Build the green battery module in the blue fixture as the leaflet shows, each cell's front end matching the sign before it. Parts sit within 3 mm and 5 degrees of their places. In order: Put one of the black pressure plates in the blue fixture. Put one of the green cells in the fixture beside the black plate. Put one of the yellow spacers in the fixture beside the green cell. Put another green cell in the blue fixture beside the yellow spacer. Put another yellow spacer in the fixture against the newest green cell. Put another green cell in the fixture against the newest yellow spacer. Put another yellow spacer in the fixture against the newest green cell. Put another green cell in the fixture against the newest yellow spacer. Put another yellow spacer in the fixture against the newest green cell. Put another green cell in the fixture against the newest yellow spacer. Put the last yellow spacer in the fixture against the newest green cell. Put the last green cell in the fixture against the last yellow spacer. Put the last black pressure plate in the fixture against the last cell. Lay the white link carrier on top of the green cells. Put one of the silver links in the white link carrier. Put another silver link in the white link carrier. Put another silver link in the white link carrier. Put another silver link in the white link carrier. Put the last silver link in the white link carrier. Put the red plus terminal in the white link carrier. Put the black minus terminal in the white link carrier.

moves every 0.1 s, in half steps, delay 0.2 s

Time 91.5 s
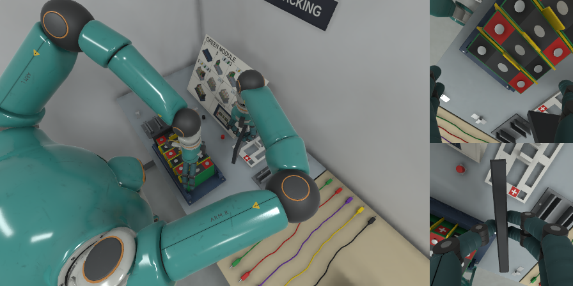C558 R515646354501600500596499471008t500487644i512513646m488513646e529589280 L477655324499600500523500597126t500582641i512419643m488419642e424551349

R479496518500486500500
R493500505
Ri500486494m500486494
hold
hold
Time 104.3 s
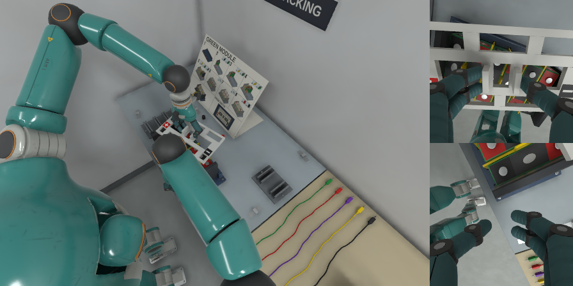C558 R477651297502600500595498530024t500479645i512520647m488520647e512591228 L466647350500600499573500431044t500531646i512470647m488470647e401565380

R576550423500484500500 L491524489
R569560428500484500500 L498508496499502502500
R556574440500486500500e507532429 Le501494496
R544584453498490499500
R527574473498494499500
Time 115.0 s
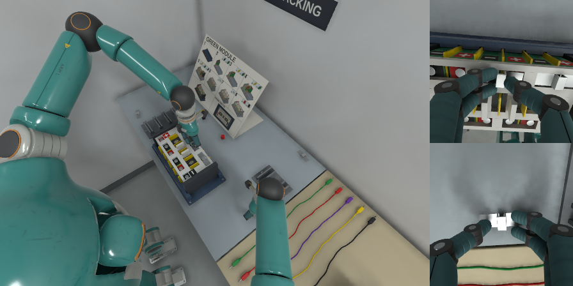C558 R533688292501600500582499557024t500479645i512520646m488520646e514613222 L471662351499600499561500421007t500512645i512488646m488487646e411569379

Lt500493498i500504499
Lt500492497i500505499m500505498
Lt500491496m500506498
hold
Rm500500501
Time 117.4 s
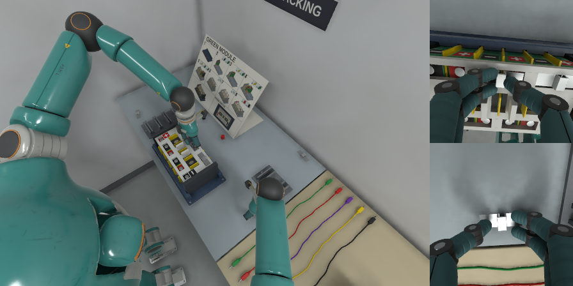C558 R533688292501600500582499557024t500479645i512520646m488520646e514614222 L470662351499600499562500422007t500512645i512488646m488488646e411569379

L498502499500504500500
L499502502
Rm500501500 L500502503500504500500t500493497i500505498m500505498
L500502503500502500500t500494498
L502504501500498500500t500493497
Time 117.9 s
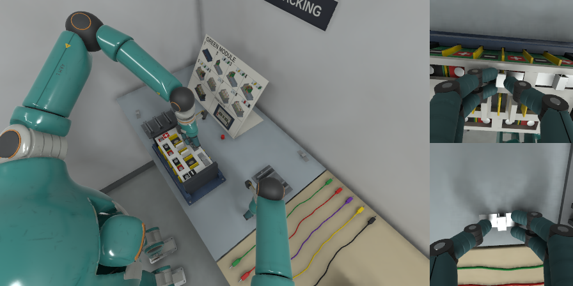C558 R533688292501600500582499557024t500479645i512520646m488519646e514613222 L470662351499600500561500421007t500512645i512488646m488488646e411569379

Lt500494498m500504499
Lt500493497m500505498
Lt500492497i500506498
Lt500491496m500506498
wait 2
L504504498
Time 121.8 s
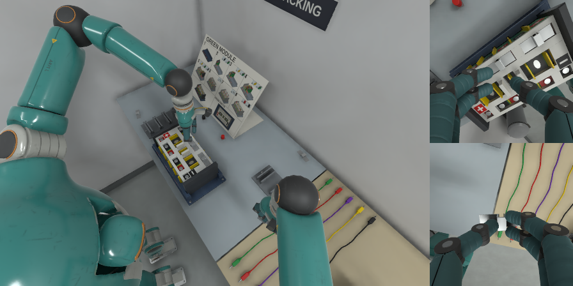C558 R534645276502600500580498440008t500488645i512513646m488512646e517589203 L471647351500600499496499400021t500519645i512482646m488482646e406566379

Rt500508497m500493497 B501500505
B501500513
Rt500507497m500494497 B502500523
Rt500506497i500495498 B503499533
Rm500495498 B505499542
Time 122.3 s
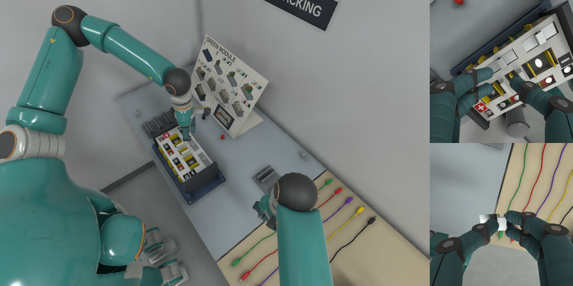C558 R533645280502600500583498444007t500488645i512513646m488512646e519589207 L468647353500600499500499400021t500519645i512482646m488482646e401566379

B506499550
Rt500507497m500494498 B506499558
Rt500509497i500494498m500493498 B506499564
B507499570
Ri500493498 B508499574
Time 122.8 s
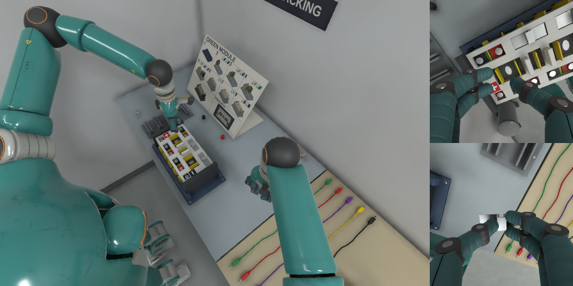C558 R528646306502600500592498461007t500488645i512513646m488512646e528589231 L449647365500600499520499402021t500519645i512482646m488482646e379566377

B508499577
Rt500507497i500494498 B508499579
Rt500506497i500495498m500494497 B508499581
Rm500494498 B508499581
Rt500505498i500496499m500495498 B508499579
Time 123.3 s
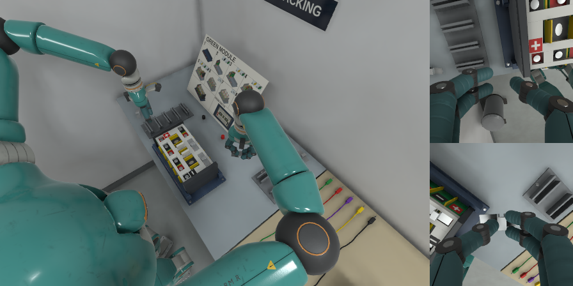C558 R510645342502600501599498490007t500488645i512513646m488512647e533589270 L418647374500600499548499412021t500519645i512482646m488482646e347566366

Rt500506498 B508498576
Rt500507497i500495498m500494498 B508498572
B507499567
B506499561
B505499554
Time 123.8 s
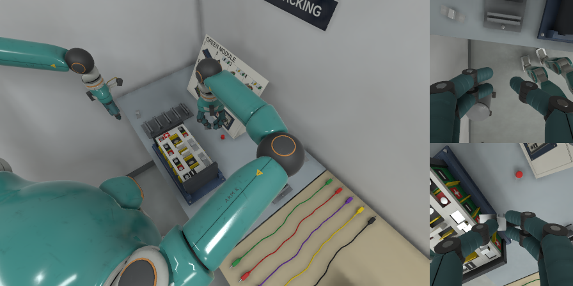C558 R485646369501600501598498518008t500488645i512513646m488512646e526589307 L387647375500600499570499429021t500519645i512482646m488482646e322566347

B505500547
B504500538
B503499529
B502499519
B501500510
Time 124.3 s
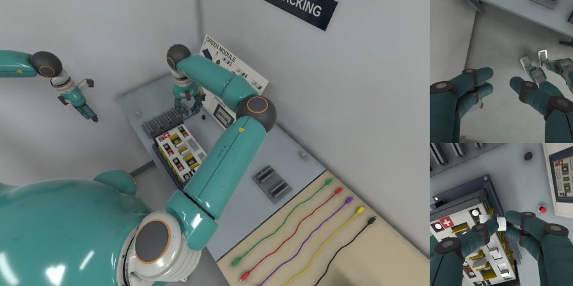C558 R467646381501600501594498533007t500488645i512513646m488512646e517589327 L370647371501600499581499441021t500519645i512482646m488482646e309566332

hold
hold
hold
R501500498500502500500 L503502503500502500500t500502500i500498500m500498500
R498500493500518500500 L514512523500508500500
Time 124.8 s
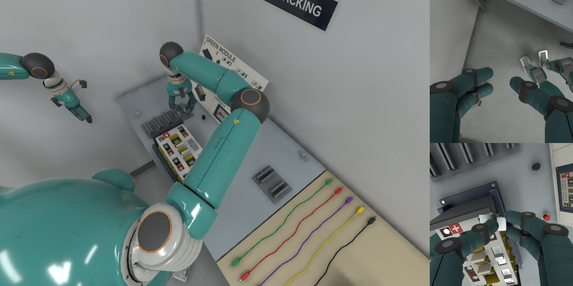C558 R464645383501600502593498536007t500488645i512513646m488512646e516589329 L367647370501600499582499443021t500519645i512482646m488482646e308566331

R496502486500536500500 L527524548500518500500i500499500
R496502480500552500500 L541536571500528500500
R496502478499562502500 L551546585500532500500
R496504475499568502500 L553550589502534501500e579538561
R496506475499570502500 L553552589502536501500e582544556
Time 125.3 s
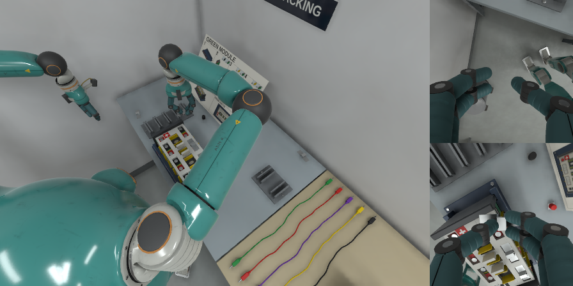C558 R464646379501600502600499506007t500488645i512513646m488512646e518588327 L374653382500600499572499431024t500521645i512480646m488480646e320571342

R494506473500570500500 L553554589503536500500e583556551
R494510473498568499500 L551560587503534500500e585566545
R496510475500568500500 L546562581503530500500
R496516475499566502500 L541564571500528500500
R497524479499554502500 L529556549500520500500
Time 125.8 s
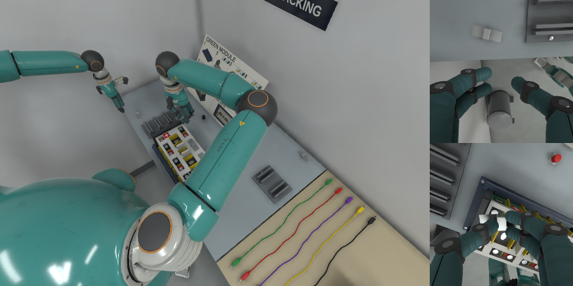C558 R462648372501600501580500439007t500488645i512513646m488512646e521587326 L389670408500600499544499410024t500521645i512480646m488480646e343587355

R498530485499538502500 L515544529503512500500
R497538492500520500500 L504524514
R497542497500508500500
R498528499
R500510500 L500500500
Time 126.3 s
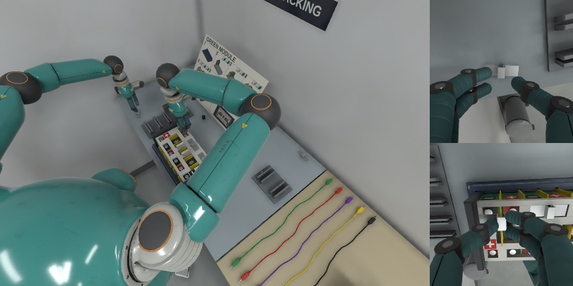C558 R461657368501600501557500418007t500488645i512513646m488512646e522591325 L393680415500600499534499406024t500521645i512480646m488480646e353598358

hold
hold
R502504504 L496524499500498500500
R502506507498498499500 L493546496
R502508504 L495548496
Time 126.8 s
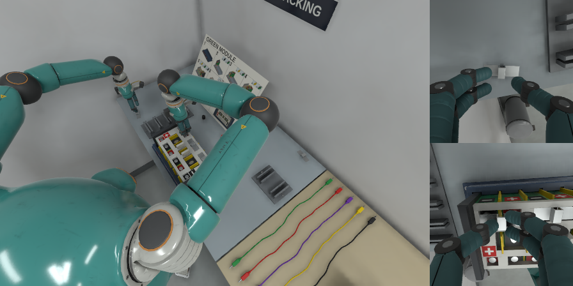C558 R461658368501600501557500418007t500488645i512513646m488512646e522592325 L393680415500600499535500406024t500521645i512480646m488480646e353598358

R499506502 L498534499
R498508499 L500518500
R497510497
R498508499 Lt500499500i500501500m500501500
R499504502 Lt500496499i500503499m500504499
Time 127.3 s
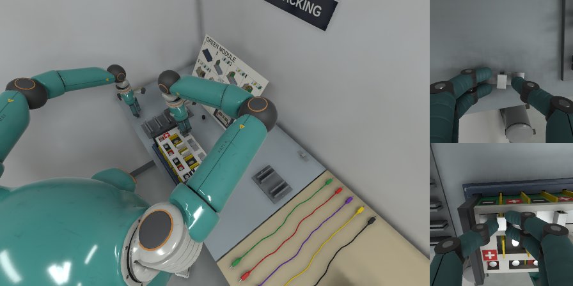C558 R461661369501600500558499419007t500488645i512513646m488512646e521593326 L392689415500600500535500406024t500521645i512480646m488480646e353603358

R502504501 Lt500494499i500504499
Li500504499m500504499
hold
R500502503t500508497m500494498 Lt500499500i500500501m500500501
Lt500502501i500498501m500498501
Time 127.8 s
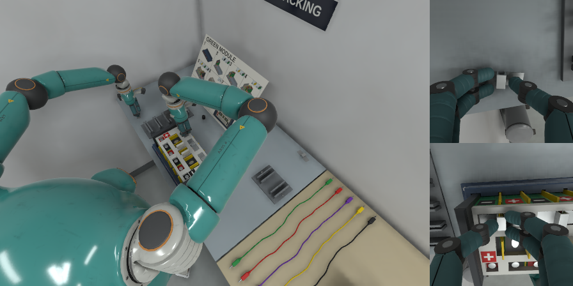C558 R461661369501600500558499419007t500488645i512512646m488512646e521594326 L392689414500600499535499406014t500516644i512484645m488485645e353603358

R497502500i500495498 Lt500503501m500497501
R496500499 Li500497501
R496500499 Lt500504501
R497500500 Li500497501m500497501
hold
hold
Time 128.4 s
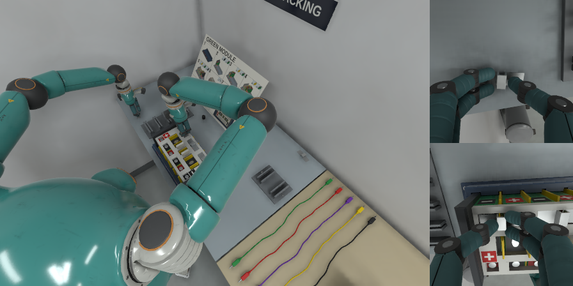C558 R461661368501600500558499419007t500488645i512512646m488512646e521594326 L392689415500600500535500406017t500517644i512484646m488483645e353603358

R502498501 Lt500502501
Li500498501
hold
hold
Rt500504499i500497499m500497499 L498500499t500498500i500503500m500503500
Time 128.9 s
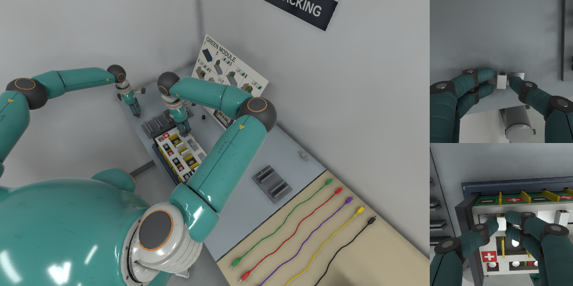C558 R461661368501600500558499419007t500488645i512513646m488512646e521594326 L392689415500600500535500406020t500519645i512482646m488482646e353603358

Rt500499500i500499500m500499500 L500498497t500494499i500505499m500505499
Rt500499500i500502500m500502500 Lt500491497i500508498m500508498
R500498500t500497500i500503500m500503500 L500498500
Rt500497500i500504500m500504500 Lt500494498i500505499m500505499
R500498500t500496500i500504500m500504500
R504482498500504500500t500496500 Lm500504499
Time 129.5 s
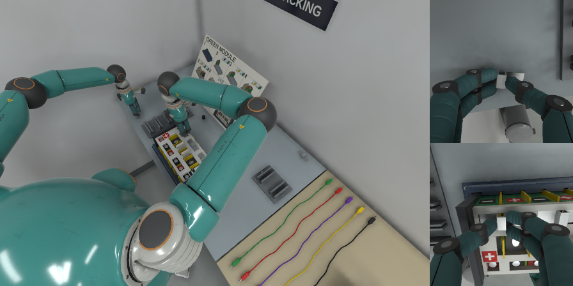C558 R461661369501600500558500419013t500485646i512515646m488515647e521593326 L392688414500600499535500406009t500513643i512488645m488487645e353603358

R512466492500510500500m500503500 L501496498t500498500i500502500m500503500
R537468476501528498500e532472472 L504466495
R564478460501548498500m500501500e554472451 L509432489i500503499
R583486451500562500500 L526408470500498500500t500496499m500504499
R593494449500570500500 L542398449499494502500
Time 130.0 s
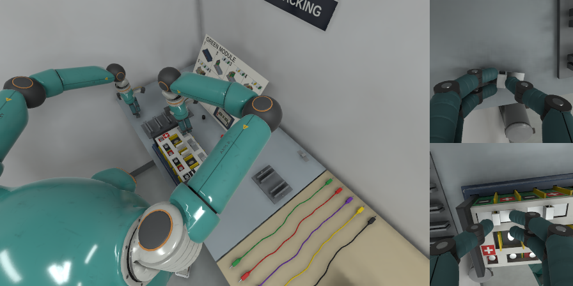C558 R468654364502600501540500408020t500481646i512518646m488518647e528588320 L393681413500600499535500406009t500514644i512488646m488488646e351597358

R596500451501572498500 L555412428499492502500i500503499e495422488
R596500457501572498500 L565428416498492499500t500495498i500504499m500504498e503428487
R595502461500572500500 L573442407498492499500i500503499
R597504465500574500500 L574454403497492500500i500504499
R597504471501572498500 L577462400499490502500t500496499i500503499m500503499
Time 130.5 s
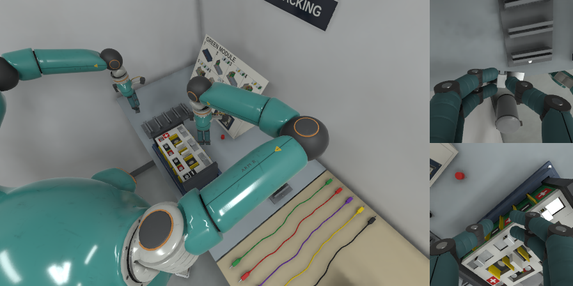C558 R492653352503600502481502402020t500481646i512518646m488518647e545584297 L407660397500600500541500409008t500513644i512488646m488488646e350577354

R596506475501572498500 L581470398500490500500
R598508479503572500500 L583478397498490499500
R600510484503572500500 L580484397497490500500t500495498m500504499e560468486
R600510489503572500500 L581490396497490500500
R599512494503572500500 L583496397500490500500
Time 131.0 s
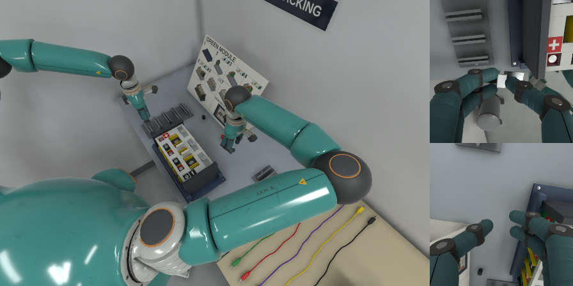C558 R518655345503600502423504437020t500481646i512518646m488518647e552583277 L428652369499600500548500413008t500513645i512488646m488488646e362567351

R600514498503572500500 L583502397500490500500
R601514503503572500500 L580506397498490499500
R601516506503570500500 L577516400498490499500e587494470
R600520511504570498500 L569526412500492500500
R602522515504572498500e499504513 L547536440500494500500
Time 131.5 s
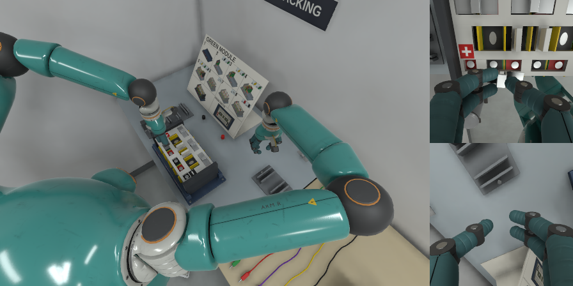C558 R549659344504600502400504507020t500481646i512518646m488518647e553583270 L452652338499600499557500418008t500513644i512488646m488488646e385563345

R603524519504572498500 L524536470
R602528526506572500500 L508524491
R602540529504570501500
R600548532504568501500
R591556530503562500500 L500500500
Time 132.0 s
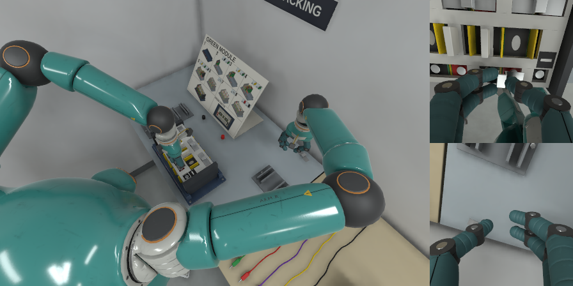C558 R577666349505600503427502568020t500481646i512518646m488518647e553588278 L459659329499600499559500420008t500513644i512488646m488488646e394566342

R564556521504544498500
R533548513504524498500
R513528506
hold
hold
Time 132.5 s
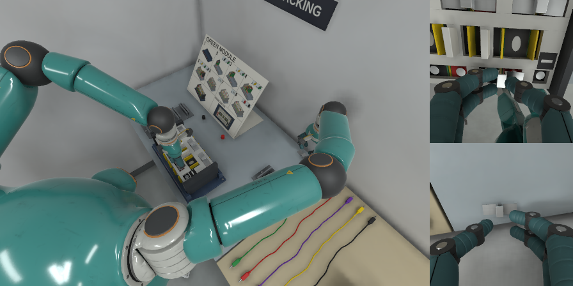C558 R591679354506600504455499589020t500481646i512518646m488518647e550599291 L459659329499600499559500419008t500513644i512488646m488488646e394566342

R500500500498500499500
R500500500
R499500502500500500500
Rt500498500i500502500m500502500
R500502500 L500506503500498500500
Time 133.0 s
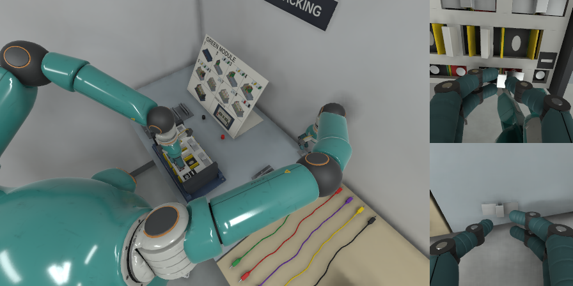C558 R592679354507600503455500589020t500481646i512518646m488518647e550599291 L459659329499600499559500419008t500513644i512488646m488488646e394566342

R500506500 L499510504500496500500
R500524497 L499512502
R498542496499498502500 L498510499
R498544496 L498508499
R498532499 L500506500
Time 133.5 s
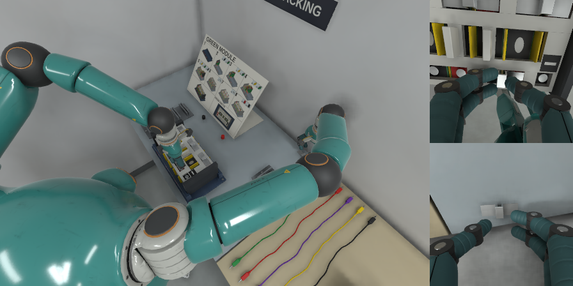C558 R591684353506600503454500589024t500479646i512520646m488520647e550602292 L458661330499600499561500421008t500513644i512488646m488488646e395568342

R500516500
hold
hold
R500504500t500504500i500497500m500496500 L500500500t500496499i500502500
R500500500t500505500i500496500m500495500 Lt500499500i500501500m500501500
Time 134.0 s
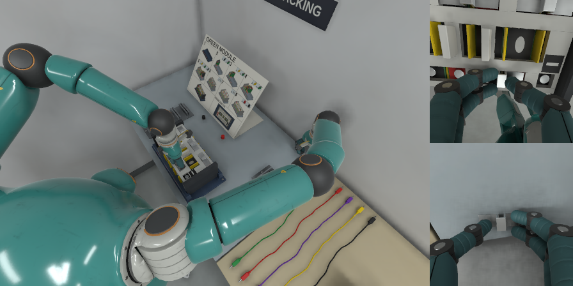C558 R591687353506600503454500589024t500479645i512520646m488520647e549604293 L458662330499600499561500421008t500513644i512488646m488488646e395568342

Rm500495500 Lt500501500i500499500m500499500
Rt500505500i500496500m500495500 Lt500502500i500498500m500498500
Rt500505500i500496500m500495500 Lt500503500i500496500m500496500
Ri500496500 L500496500t500503500
Rt500500501i500499500m500499500 L499478502t500502500i500497500
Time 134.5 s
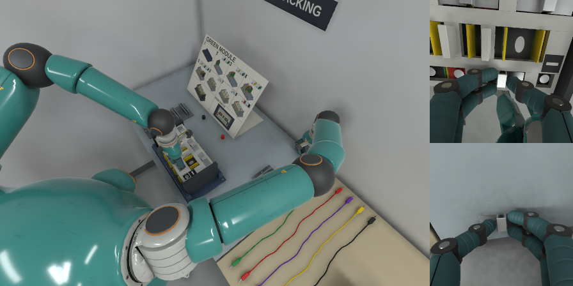C558 R591687353506600503454500589012t500486645i512515646m488514647e549604292 L458662330499600499561500420012t500515645i512487646m488486646e395568342

R496498499t500503498i500499499m500497498 L490462505t500502500i500497500m500497500
R483482498500490500500t500506497i500496498m500494497 L461458517
R467464498500478500500t500509496i500495498m500493497 L430462529t500502500
R435452499498458499500i500495498 L406468540i500499501e405468518
R406452495496440499500i500494498m500493498 L395476544e396472515
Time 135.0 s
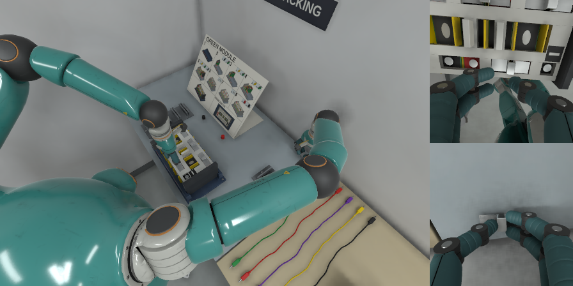C558 R588683353506600503447500585008t500488645i512513646m488513646e551600289 L450653333499600500561500420019t500518645i512483646m488482646e385562344

R393456494496430499500 L392482544e392480511
R391462494497428500500 L392486544e388490506
R391460494497428500500 L391486545e388492497
R390464492494428500500 L391490545e390498492
R390470492494428500500 L394496542t500500501e396508488
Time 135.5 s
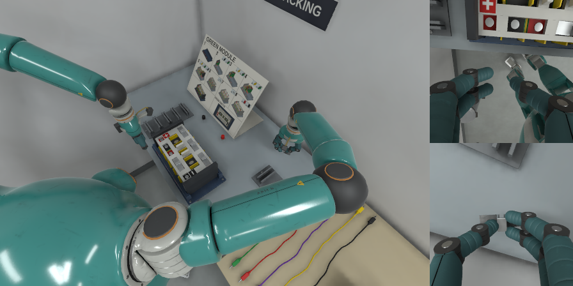C558 R560672352506600504407504537007t500488645i512513646m488512646e553589279 L421648345500600500561500420020t500519645i512482647m488482646e354557346

R392466496497430500500 L403492540e404504479
R392470493496430502500 L424494532e428502479
R392472493496428502500 L449498522
R393470494497428500500 L475498510
R393472494497430500500e489488530 L492500503
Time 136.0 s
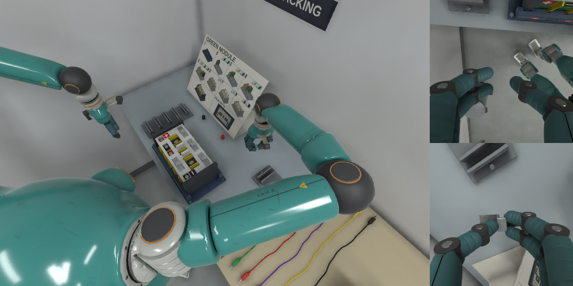C558 R528662350504600503407505464007t500488645i512513646m488512646e552585280 L398647355500600499561500421020t500519646i512482647m488482646e332558342

R393472494497430500500
R393472494497430500500
R393474494496430502500
R393474494497428500500
R393476494497428500500
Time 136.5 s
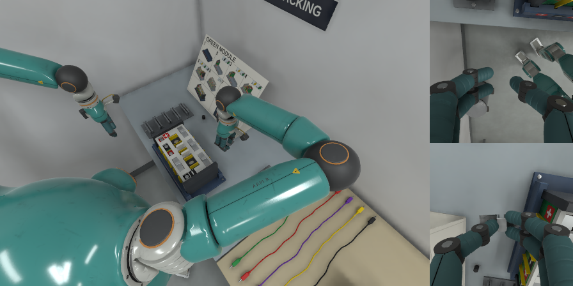C558 R498655349503600502449503414007t500488645i512513646m488512646e547584292 L397647355499600499561500420020t500519646i512482647m488482646e331558341

R393476494499430502500
R393478494499430502500e453492568
R393478494499430502500e445490572
R393480494499430502500e438494571
R396484494499430502500
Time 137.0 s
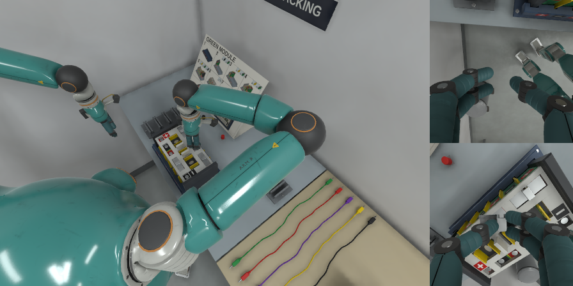C558 R469649347502600502514502401007t500488645i512513646m488512646e536583310 L397647355499600499561500420020t500519646i512482647m488482646e331558341

R408488496499438502500
R423502494499450502500
R450520496500468500500
R476540500500484500500
R493552499
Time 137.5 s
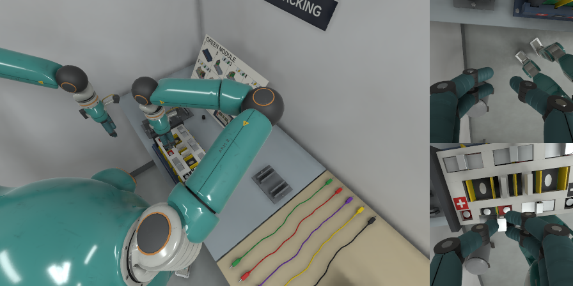C558 R449649346501600501556500417007t500488645i512513646m488512646e520584325 L397647355499600499561500420020t500519646i512482647m488482646e331558341

R500552500
R500532500502500501500
hold
hold
hold
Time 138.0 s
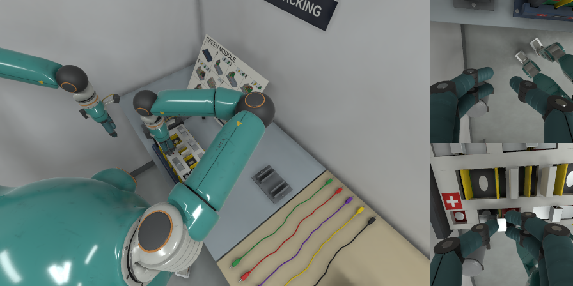C558 R448658346501600502558501419007t500488645i512513646m488512646e519590327 L397647355499600499561500420020t500519646i512482647m488482646e331558341

R503502505497500500500
R506506511
R503508508
R500508503
R497508500
